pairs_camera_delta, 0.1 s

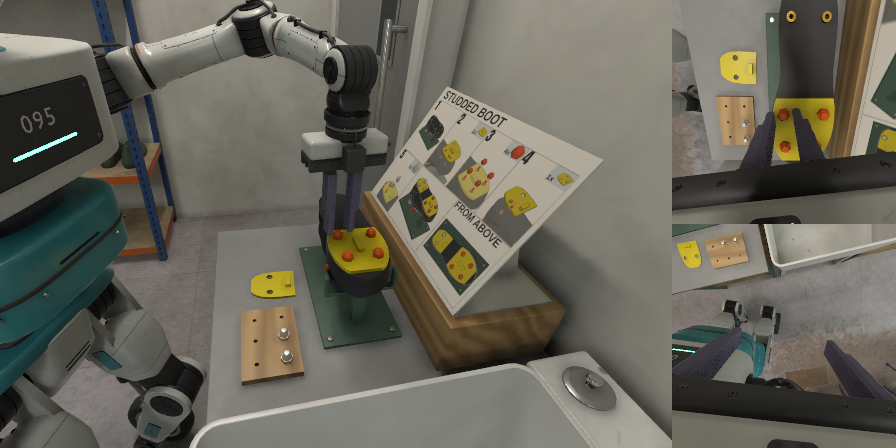R -298 -45 201, -6 84 54, -12 53 -84, 128. L 5 2 638, -6 84 54, 92 -16 35, 27. Base. Camera 536, 6 -84 -54

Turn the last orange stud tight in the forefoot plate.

R: position x=+0 y=-1 z=+0 | L: position x=+0 y=+0 z=+0 rotation rx=+1.7 ry=-22.6 rz=-14.6
